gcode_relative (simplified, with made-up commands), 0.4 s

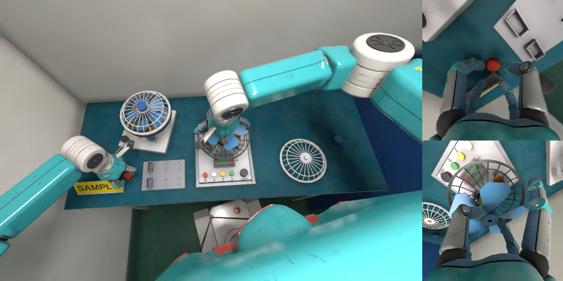R 396 0 182, 15 -5 -99, 97 -17 16, 20, tips 0 -16 121, 76 0 122, 0 17 122, -77 0 121. L 395 347 48, 0 1 -100, -23 -97 -1, 39, tips 0 26 123, 26 0 123, 0 -26 123, -27 0 123. Base. Camera 168 91 694, 37 -9 -93, -29 -96 -2

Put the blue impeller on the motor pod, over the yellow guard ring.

T1 G91 G1 X-0.1 Y0.0 Z-8.4 A0.0 B0.0 C0.0 S5.0
T2 G91 G1 X0.0 Y0.0 Z0.0 A0.0 B0.0 C0.0 S39.5
